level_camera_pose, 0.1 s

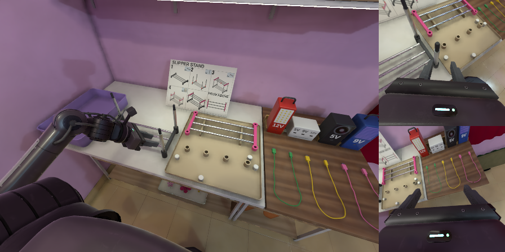R 469 319 87, 20 73 65, 89 15 -44, 110. L -152 491 401, 60 72 36, 56 -5 -83, 44. Base. Head 26 45. Camera 664, 0 71 70, 100 0 0
R617580272520573565589515456110 L462623350560572536556495417044 B500500500 E500500

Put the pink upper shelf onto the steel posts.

L466624345558571540566488426030
